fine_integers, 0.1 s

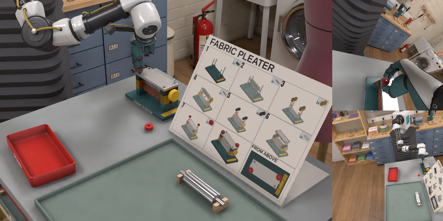R 424 -334 115, 0 0 -100, -11 99 0, 17, tips 15 30 124, 23 62 125, 6 63 125, -10 43 56, -22 42 51. Base. Camera 430 -1702 786, 5 85 -52, 100 -6 0
42447,-33430,11488,1711,-31361,-58,1729,1525,3006,12384,2323,6209,12481,637,6260,12490,-1009,4314,5584,-2176,4152,5135,0,0,0

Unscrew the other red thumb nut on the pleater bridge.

42442,-33439,11513,1436,-31367,-75,412,1425,3006,12384,2323,6309,12481,637,6360,12490,-1023,4345,5559,-2135,4149,5137,16,7,7
